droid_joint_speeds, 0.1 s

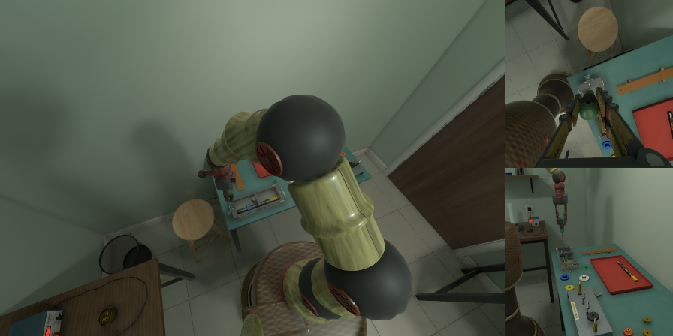R joints -30 4 37 104 1 35 127, 432 237 970, -1 0 -100, 99 -13 -1, 31. Torso joints 266. Base. Camera 46 184 1745, 55 -8 -83, -15 -99 0

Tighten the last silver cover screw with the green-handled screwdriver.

[-0.01, -0.03, 0.01, 0.03, -0.05, 0.00, -2.15, 0.99, 0.000, 0.000, 0.000, 0.00]
